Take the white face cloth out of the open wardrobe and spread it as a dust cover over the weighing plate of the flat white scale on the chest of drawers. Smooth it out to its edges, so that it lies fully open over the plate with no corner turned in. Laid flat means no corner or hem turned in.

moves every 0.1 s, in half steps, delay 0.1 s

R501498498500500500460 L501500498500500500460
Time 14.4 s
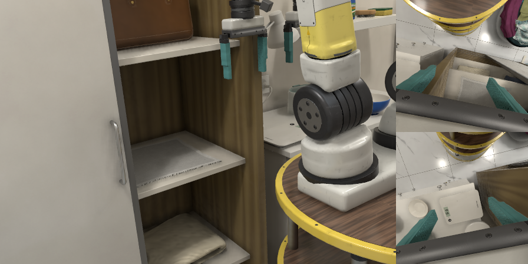C519 R583562587500600500415500448110e637469521 L531561535500600500415500448110e554468453

R500506490502500501460 L492506490502500501460
R498516477503502502460 L476514479503500502460
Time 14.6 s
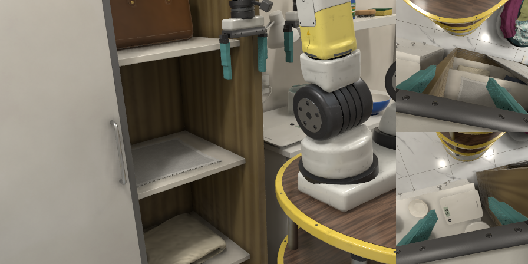C519 R583562587500600500415500448110e637469521 L530561535500600500415500448110e554468454

R495528461505502503500 L457526464503498502500
R493540447505504503460 L439538451505496503460
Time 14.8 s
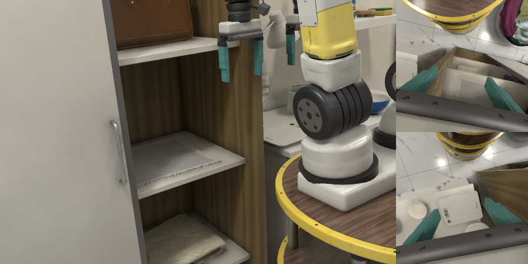C519 R583564585499600501414500448095e638469520 L528562533499600501415500448102e555468452

R491548438507504504466 L429546445507496504460
R489548434508504506500 L427548441508498506500
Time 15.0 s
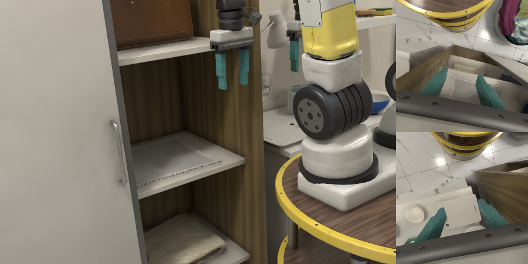C519 R582570578498600504414500450059e639469517 L519568526498600503416500446052e555468450

R484550431507504504500 L426550442508496506500
R476554428507504504500 L426554445510494507500
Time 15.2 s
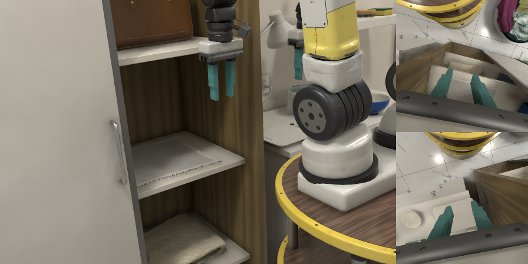C519 R580576571496600507413500451040e641468514 L511574520496600507416501445040e556468448

R463554427507504504500 L434556455509494508500
R451550423505502503500 L448556467510494510500
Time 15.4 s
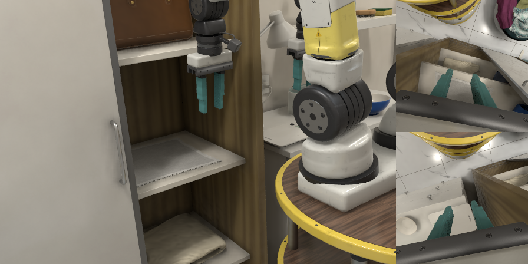C519 R577582563495599510412500452040e642468512 L503580514494599510418501443040e555468448

R438546427505498503500 L461554483510492510500
R429542433 L473550496510492510500
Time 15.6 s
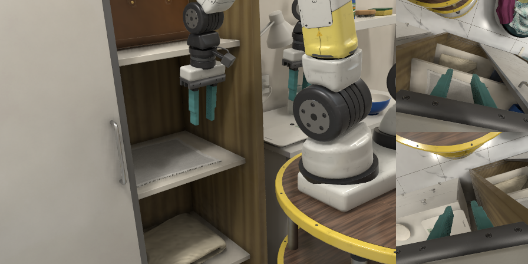C519 R571588554494599512412500453040e639468513 L497586511491599514419501441040e553468449

R422538440503498502500 L481546504510492510500
R416534446503496502500 L484546506510492510500
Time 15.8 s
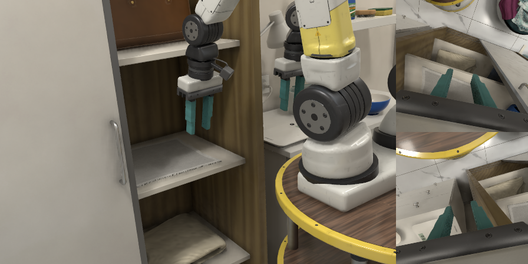C519 R565591549493599513412500452040e633468517 L495591511488598517420500439040e551469451

R411534449506496506500 L481544507509492508500
R411538457509496508500 L474544502507494507500
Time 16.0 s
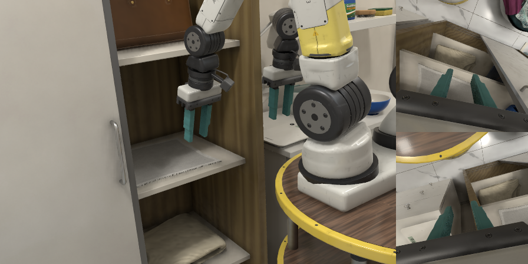C519 R552596542492599515413501450040e624470520 L492597512483596521423500436040e549469454

R407538466513496509500 L465544498507494507500
R406540475515496510500 L456546494507494504500
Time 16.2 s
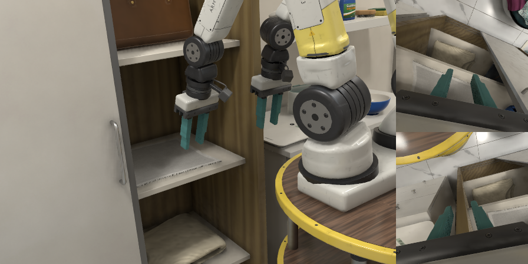C519 R542601537489598519414500449040e614471522 L489603513480595523424500435040e545470458

R404542488518498512500 L443546495507494504500
R405544505522500515500 L433546503507494507500
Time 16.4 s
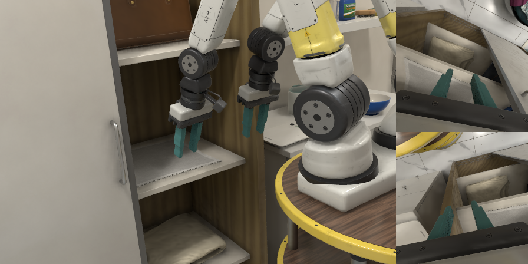C519 R531606535486596525415501448040e603474521 L483608512478595524426500433040e540471462

R412546527522500515500 L424544516509492511500
R419546549522502515500 L418542529514490515500
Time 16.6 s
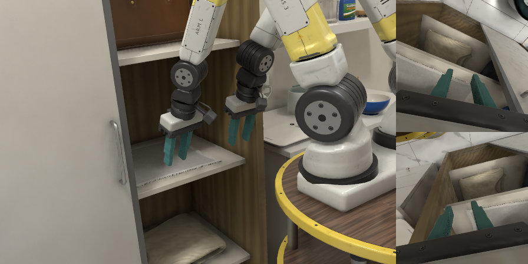C519 R520611536481593532415501448040e592478518 L475613513475593526428500431040e531474466

R429546563520504513500 L414538538518490517500
R438542569520504513500 L416534542517490518500
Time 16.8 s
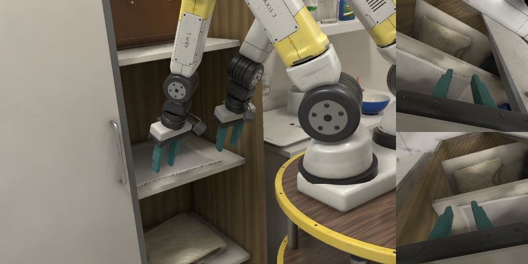C519 R512617542477589539414501449040e581483514 L465618517469590530431500428040e521479467

R453534562517504511500 L431526541515490517500
R469522546512504508500 L453516531513494513500
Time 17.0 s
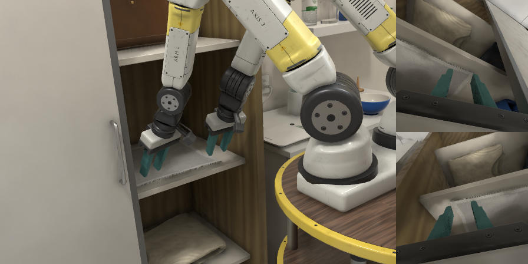C519 R505622549474585545413500450040e573489511 L456622521462586534433500425040e512485467

R484510530508502506500 L474508516507496507500
R495502514 L491500506502498504500
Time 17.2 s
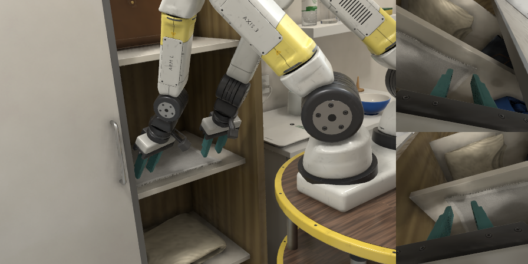C519 R502624553473583549413500451040e568493509 L451624524458583536435500424040e507489467

hold
hold
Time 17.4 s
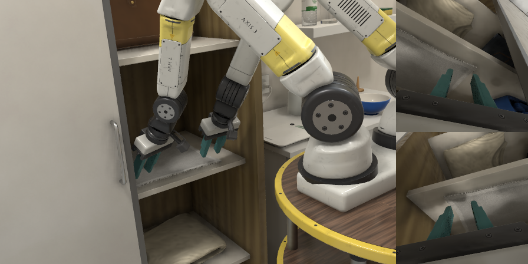C519 R501624554472582550413500451040e566494508 L450624524457583536435500424040e505490468

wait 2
L504498501
R506498499 L506496502
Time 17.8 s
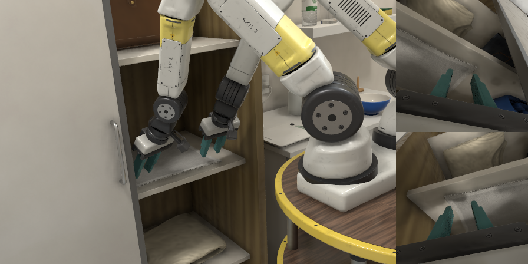C519 R501624554472582550413500451040e566494508 L450624524457582536435500424040e506490468

hold
hold
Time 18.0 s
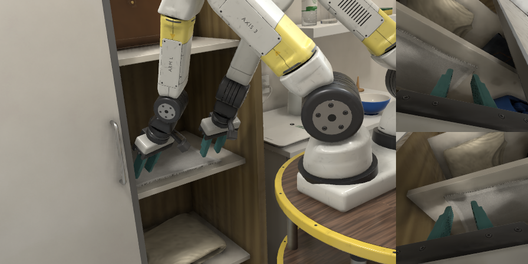C519 R501624554472582550413500451040e567494508 L451624525457582537435500424040e506489468

R502500501 L500500500
R497508508 L496510507
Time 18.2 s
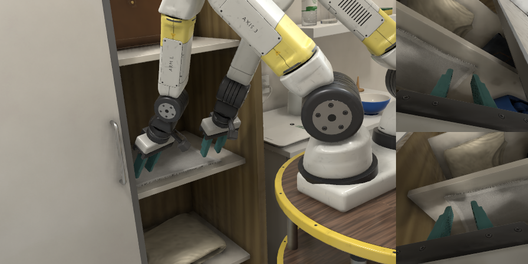C519 R502624554472582550413500451040e567494508 L451624525457582537435500424040e506489468

R492520516 L493520514
R491528520 L490528518
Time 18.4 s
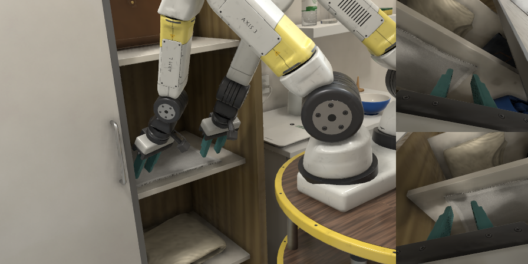C519 R501625555472582550413500451040e566495508 L450625525457582537435500424040e505490469

R493530517 L489528517
R495526511 L495526511
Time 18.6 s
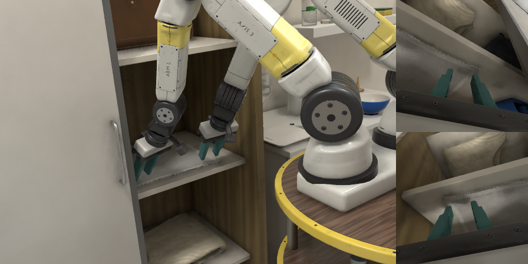C519 R500628557472582550413500451040e563497509 L449628527457583536435500424040e502493471

R499520504 L499520504
R502512501 L502510501
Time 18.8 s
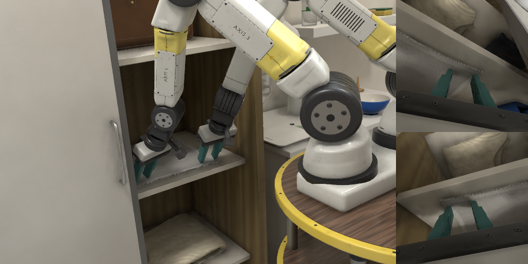C519 R499631558472582550413500451040e561500510 L448631529457583536435500424040e500496473

hold
hold
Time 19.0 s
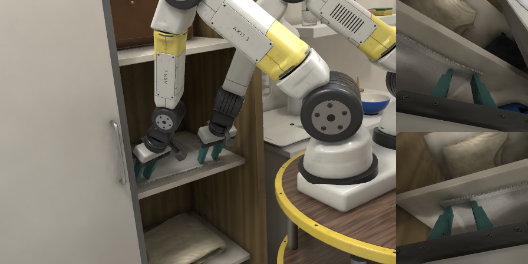C519 R499632559472582550413500451040e560500509 L447632529456582537435500424041e499496473

R499504497498500499494 L507504504500500500494
R493502496 L512502508
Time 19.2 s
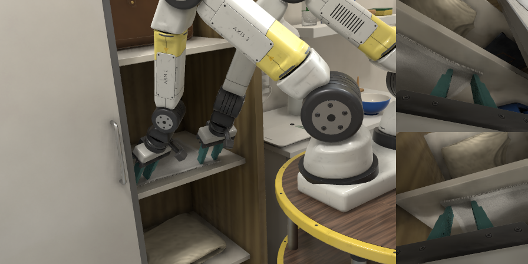C519 R499632559472582550413500451040e560501509 L447632529456582537435500424041e499496473

R490502493 L512502511
R491502492 L513502509501500498494
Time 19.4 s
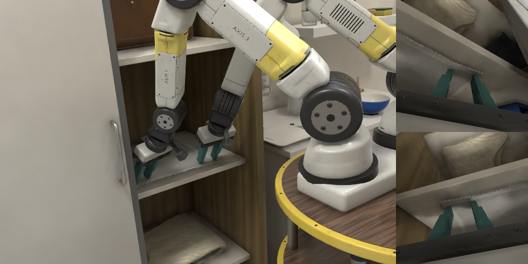C519 R498632558473582550413500451040e560501510 L448632530456582537435500424035e499496474

R490502490 L515502510
R491502492500500500494 L513502509498500499494
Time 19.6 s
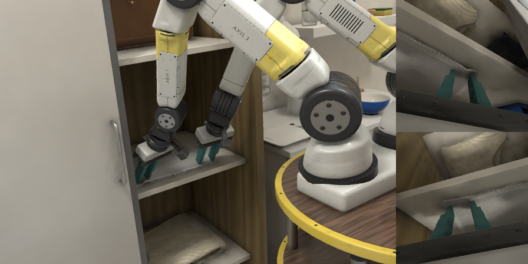C519 R497632558473582550413500451035e560501510 L449632531456582537435500424029e500496475

R496502495
R501502496499500502494 L506502502500502500494
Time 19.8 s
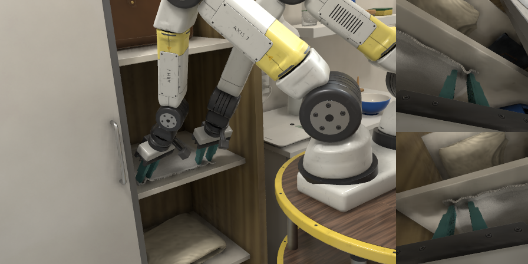C519 R495632557473582550413500452028e560501510 L450632532456582536436500423023e500496476

hold
R502502497500500500494 L504502498501500498494
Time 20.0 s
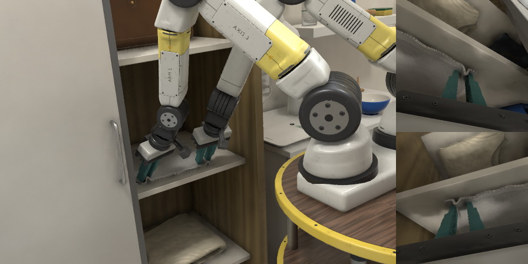C519 R495632557472582550412500452022e559501510 L450632532456582537435499424017e500496476

hold
R504502498500500500494 L506502499498500499497
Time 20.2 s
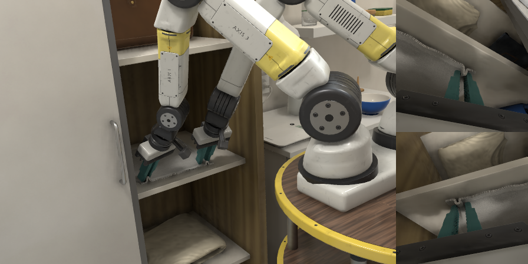C519 R495632557472582550412500452016e559502509 L450632532456582537435500424011e500496476

hold
R504502498498500499497 L504502501500500500497
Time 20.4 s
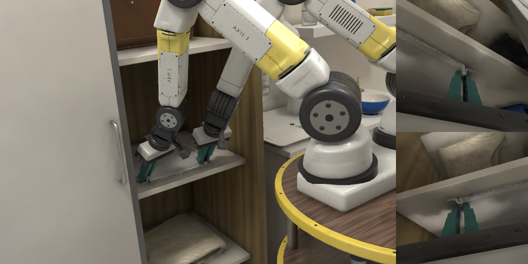C519 R495632557472582550412500452011e559502509 L450632532456582537435500424007e500496476

hold
R504502498500500500497 L504502498
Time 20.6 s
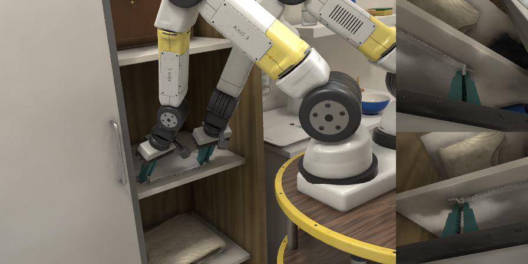C519 R495632557472582550412500452008e559502510 L450632532456582537435500424005e500496476

hold
hold
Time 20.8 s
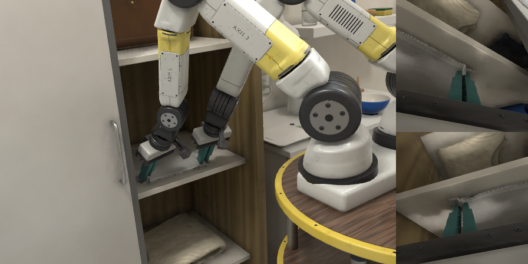C519 R495632557473582550412500452006e559502510 L450632532456582537435500424005e500496476

R508482496 L508482496
R513462492 L511462491
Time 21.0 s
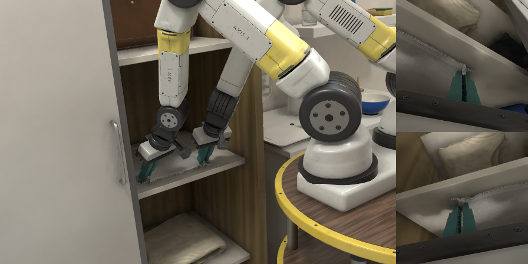C519 R495632557473582550412500452006e559502509 L450632532456582537435500424005e500496476

R516446487498500499497 L516444487499500497500
R518436481495500497500 L521436480496500495500
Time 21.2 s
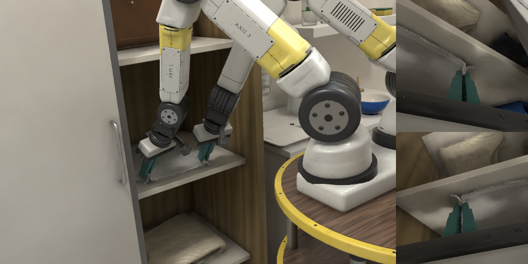C519 R496628556473582550412500452006e562498510 L451628532456582537435500424005e503493475

R523432472489500495500 L525430471491500492500
R528430466486500493500 L530428462489502488500
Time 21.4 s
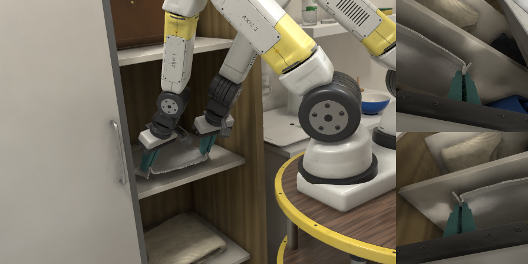C519 R497621554473583548412500452004e568493511 L453621529458583536435500424005e510487472

R530426460484500492500 L533426455488502485500
R533424455481500489504 L536424450487502484500
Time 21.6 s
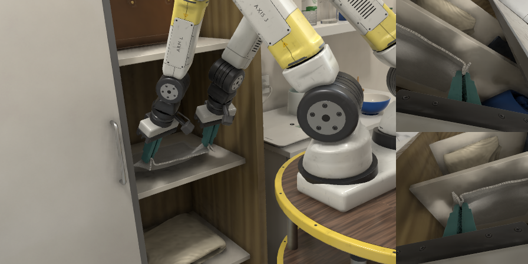C519 R500613550476586544413500452004e575488515 L456613526462586533435500424005e519481471

R537424453479500488500 L542422449483504482500
R541424453479502488500 L546422449483502482500
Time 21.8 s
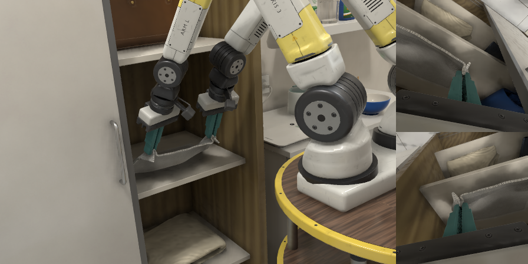C519 R504605545479590538413500452004e583483519 L460605520468590529434501425005e529475469

R546422454477502487500 L549424449482500483500
R549422456477500487500 L552424451481500482500
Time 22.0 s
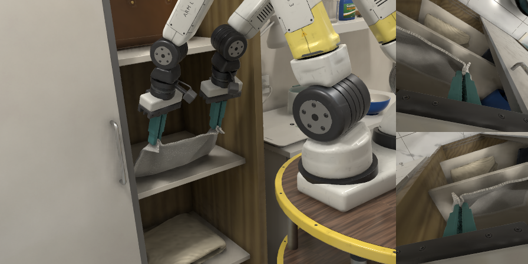C519 R508597540483594531412500452004e590480521 L465596515474594524433501426005e538472465

R557426459479500488500 L557424454482500483500
R562428462481500489500 L561426459482498483500
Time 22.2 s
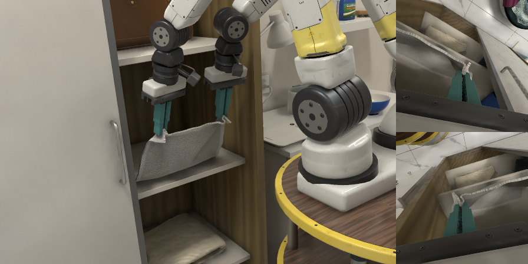C519 R513588535487597523412500452004e597477522 L471588510481596518433501426005e544470459

R562430465481500489500 L562430465484498484500
R557436469483502489500 L559436470486498485500
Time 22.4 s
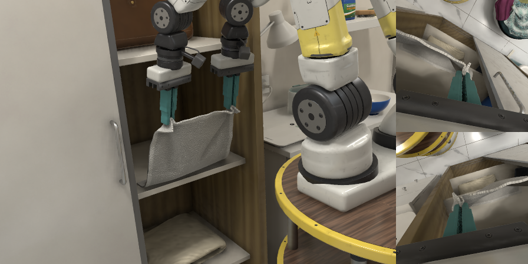C519 R520580531491598516412499452004e605474522 L477580505486598512433500425005e549469452

R545450477487502491500 L547450476489498488500
R530468484490500493500 L532466485492498490500
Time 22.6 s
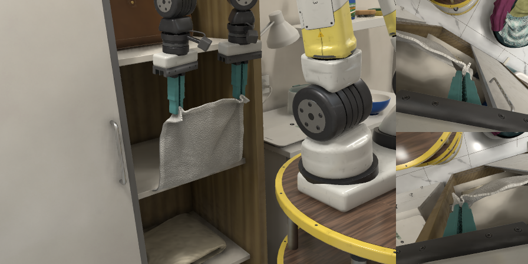C519 R526573528494599509412500452004e611472520 L484573502492599507434500425005e552469446

R517484492 L517484492
L505494496
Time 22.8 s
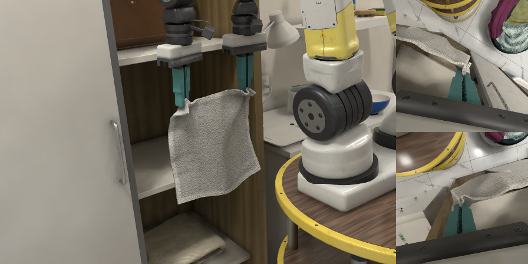C519 R529569526497600506412500452004e614471520 L487569500495600504435500424005e554469444

hold
hold
